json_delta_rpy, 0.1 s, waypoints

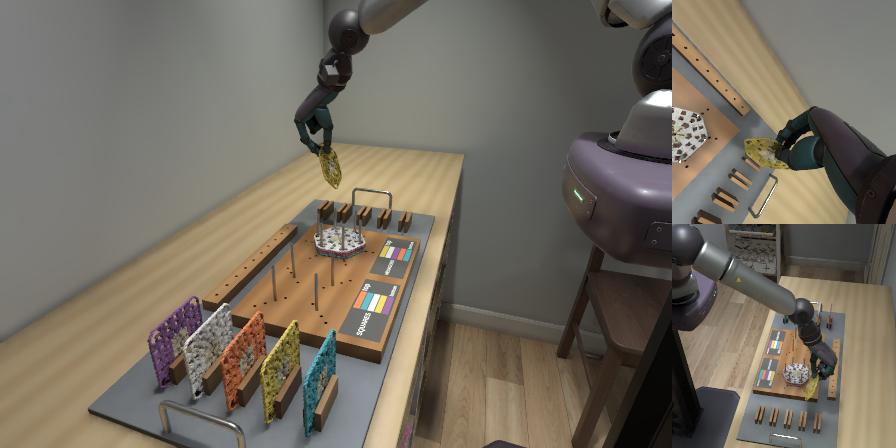R 589 -203 199, -21 -26 -94, 96 10 -24, 0, tips 15 40 125, 23 55 125, 6 55 126, -10 42 56, -22 42 51. Base. Camera 277 588 421, 30 -85 -43, -94 -34 0

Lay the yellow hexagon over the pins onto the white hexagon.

{"arm": {"position": {"x": -4.8, "y": 15.7, "z": -7.0}, "rotation": {"roll": -2.8, "pitch": 6.9, "yaw": 0.8}, "thumb": {"thumb_x": 1.0, "thumb_y": 18.0, "thumb_z": -7.0}, "index": {"index_x": -1.5, "index_y": -8.8, "index_z": -3.6}, "middle": {"middle_x": -0.4, "middle_y": -9.5, "middle_z": -4.4}, "ring": {"ring_x": -0.1, "ring_y": 0.9, "ring_z": -0.9}, "little": {"little_x": 0.5, "little_y": -0.4, "little_z": 0.3}}, "base": {"forward": -0.2, "left": 0.2, "turn_left": 0.0}}
